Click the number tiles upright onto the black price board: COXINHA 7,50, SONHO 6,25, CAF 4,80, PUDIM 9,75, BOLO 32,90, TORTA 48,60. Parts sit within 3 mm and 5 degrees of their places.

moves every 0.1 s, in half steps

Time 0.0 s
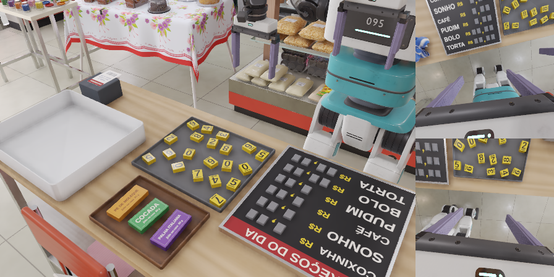C538 R532635508500600500425500567128e527557582 L596607462500600500425500566128e655551417

hold
B502500505
B506500518
B511500534
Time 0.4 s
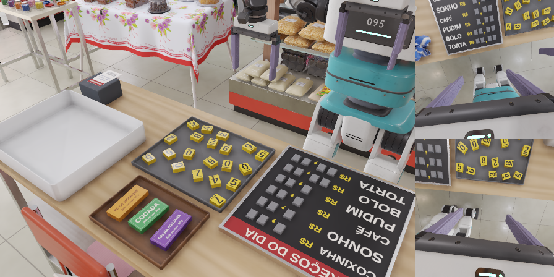C538 R531635505500600500424500565128e525557578 L597607460500600500424500565128e657551416

R499500496 B517501549
B520501559
L502500498 B522501564
R502500498 L502500500 B521501563
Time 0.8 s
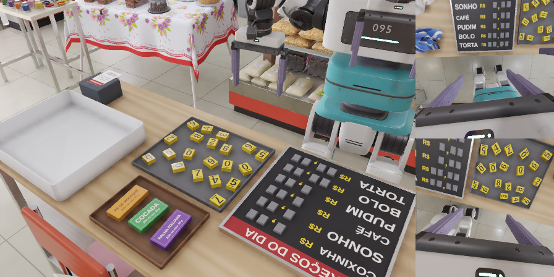C538 R532635475500600500413500549128e513557551 L605607445500600500413500548128e670551414

B519501557
R500500500 B516501547
B511501533
R499500504 B505500516
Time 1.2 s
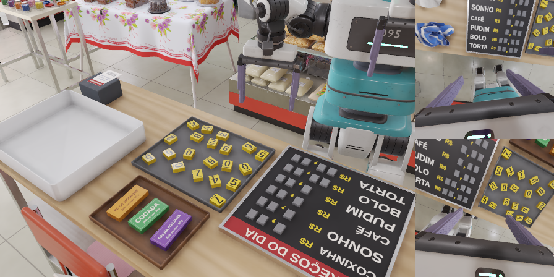C538 R535635457500600500407500537128e506556525 L611607436500600500407500537128e682551414

hold
hold
L498500500
hold
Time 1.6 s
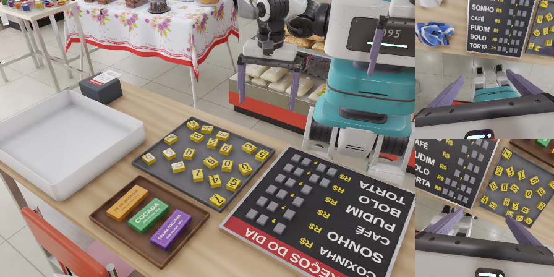C538 R535635457500600500407500537128e505557525 L611607436500600500407500537128e682551414

hold
hold
hold
R496500501500502500500
R490498499498504500500
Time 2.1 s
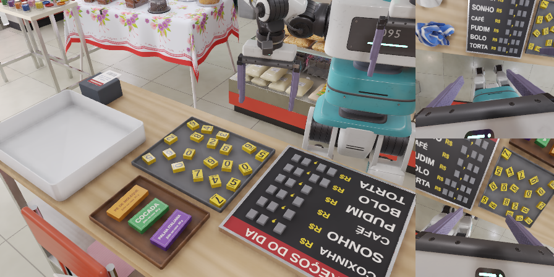C538 R534635457500600500407500538128e505557525 L611607436500600500407500537128e682551414

R482496498496508501500
R474494500496514501500e500504518
R465492499496518499500e501504524
R458490500494520499500e498510531
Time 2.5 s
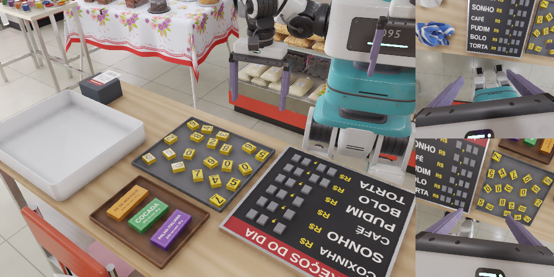C538 R528633457500600496412502548128e505559530 L611607436500600500407500537128e682551414

R450490503494524499500e497514535
R444492504492528497500e497520535
R440494504492530497500e495526539
R439498508491530495500e493534539
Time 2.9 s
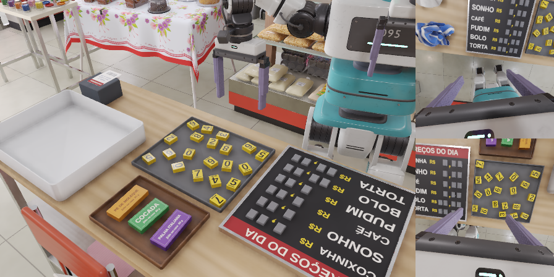C538 R517632457501600490423507563128e504564538 L611607436500600500407500537128e682551414

R437502511491532493500e493538539
R439508512493534491500e493542535
R441514514493534491500e494544531
R445522512494532489500e494546527
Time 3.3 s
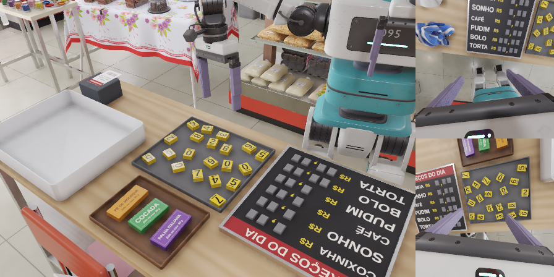C538 R503633460505598483442517580128e502574546 L611607436500600500407500537128e682551414

R451528509496530486500e490552517
R456536506496530486500e489558510
R464542501498526486500e488562502
R473546494500524486500e487560492
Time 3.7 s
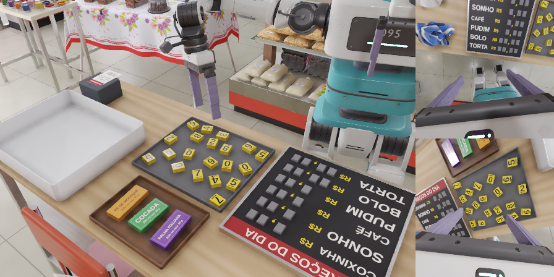C538 R493642461513596477466526590128e500586549 L611607436500600500407500537128e682551414

R480548487502520486500e486556484
R487548482504516487500e486552474
R492548475505514489500e487550467
R498546468507512491500e488542459 Le498500500
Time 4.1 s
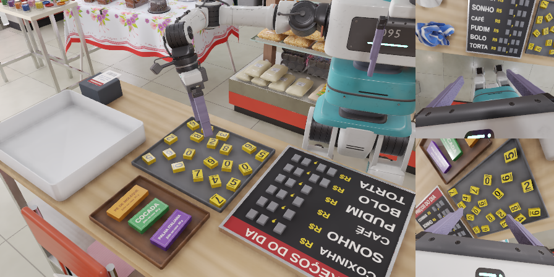C538 R490653456520595478480526595128e497598543 L611607436500600500407500537128e682551414

R501540465509510495500e488532453
R500534458510508497500e486524443
R502530459510504499500e490518445
R501522462510502503500e493508447
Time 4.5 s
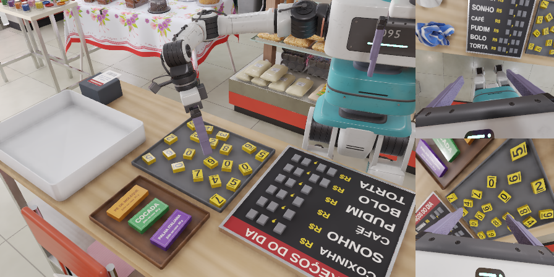C538 R491660447522596485486519597128e494604532 L611607436500600500407500537128e682551414

R499518464511502507500e495502448
R497510466509502509500e495492450
R494504469509502509500e498488454
R490498471510502511500e500488454
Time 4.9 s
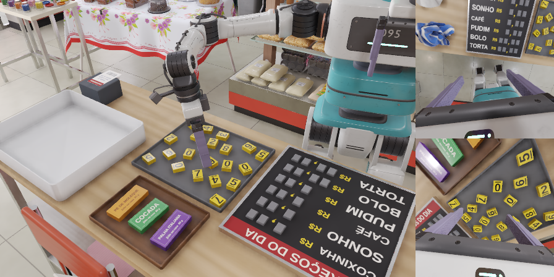C538 R490662440516598492486510599128e494603520 L611607436500600500407500537128e682551414

R488496473508502513500e500484458
R487492478508502513500e501480465
R485488482506502513500e500478472
R484488486506504511500e501482476
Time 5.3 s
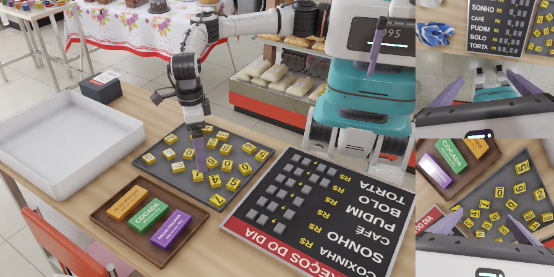C538 R487660435506600498487503599128e494599512 L611607436500600500407500537128e682551414

R486488488503502510500e503486481
R490490489503502508500e504486485
R491494493503502506500e503490490
R494496497501500504500e501494494
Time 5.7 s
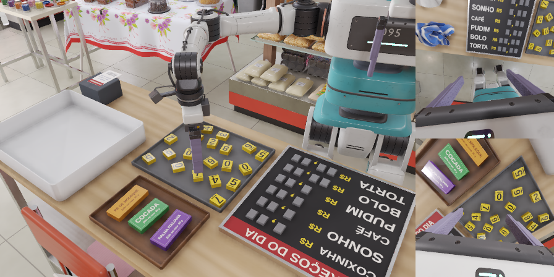C538 R484658433501600500489500599128e494596508 L611607436500600500407500537128e682551414

R498498498500500502500
R500498500
hold
hold
